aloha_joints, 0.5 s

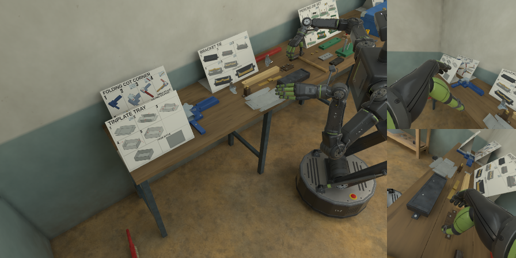R joints 82 94 -82 88 129 -74 -50, 371 -466 116, -12 20 -97, 73 69 5, 68, tips 15 5 124, 21 88 126, 4 88 125, -12 89 121, -28 91 108. L joints 45 31 8 133 40 -94 61, 483 245 348, 63 -55 -55, -78 -46 -43, 96, tips 15 12 123, 21 -106 124, 4 -106 125, -13 -107 122, -28 -104 102. Torso joints 355. Base. Camera 628 1357 1172, 21 -68 -70, -97 -21 -9
[0.785, 0.543, 0.146, 2.322, 0.693, -1.644, 1.069, 1.00, 0.015, 0.012, 0.123, 0.021, -0.106, 0.124, 0.004, -0.106, 0.125, -0.013, -0.107, 0.122, -0.028, -0.104, 0.102, 1.434, 1.632, -1.427, 1.540, 2.251, -1.290, -0.872, 0.71, 0.015, 0.005, 0.124, 0.021, 0.088, 0.126, 0.004, 0.088, 0.125, -0.012, 0.089, 0.121, -0.028, 0.091, 0.108, 0.355, 0.000, 0.000, 0.000]

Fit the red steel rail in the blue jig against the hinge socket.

[0.786, 0.543, 0.146, 2.322, 0.693, -1.645, 1.069, 1.00, 0.015, 0.012, 0.123, 0.021, -0.106, 0.124, 0.004, -0.106, 0.125, -0.013, -0.107, 0.122, -0.028, -0.104, 0.102, 1.434, 1.632, -1.427, 1.539, 2.251, -1.291, -0.873, 0.71, 0.015, 0.005, 0.124, 0.021, 0.088, 0.126, 0.004, 0.088, 0.125, -0.012, 0.088, 0.121, -0.028, 0.091, 0.108, 0.355, -0.010, -0.009, 0.000]
